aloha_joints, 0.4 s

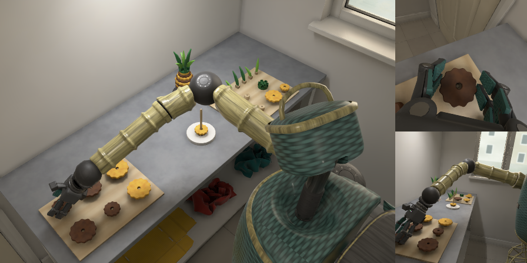R joints 102 -3 69 87 -110 -40 55, 751 400 835, 40 50 -77, 77 -64 -2, 71. Torso joints 531. Base. Camera -132 499 1997, 51 -45 -73, -66 -75 -1
[1.774, -0.045, 1.205, 1.512, -1.911, -0.694, 0.955, 0.63, 0.531, 0.000, 0.000, 0.000]

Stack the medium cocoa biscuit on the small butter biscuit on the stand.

[1.833, 0.043, 1.226, 1.607, -1.870, -0.711, 0.934, 0.62, 0.532, 0.000, 0.000, 0.000]
